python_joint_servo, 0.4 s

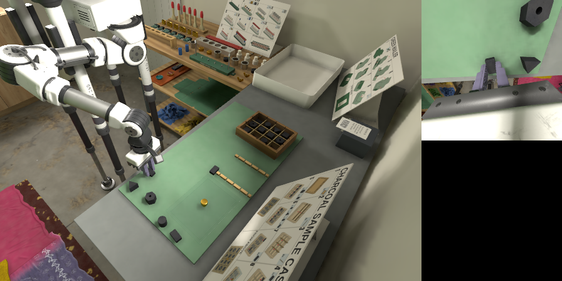R joints 101 104 -104 126 -87 71 19, 534 -254 830, 0 0 -100, 6 -100 0, 19. Torso joints 611. Base. Camera 995 -563 1526, -38 58 -72, 82 56 2
arm.servo_j([1.765, 1.814, -1.812, 2.198, -1.510, 1.237, 0.335])
arm.gripper.move(0.019)
torso.move(0.611)
base.move(0.000, 0.000, 0.000)

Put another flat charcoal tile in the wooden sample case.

arm.servo_j([1.783, 1.870, -1.688, 2.203, -1.396, 1.303, 0.330])
arm.gripper.move(0.001)
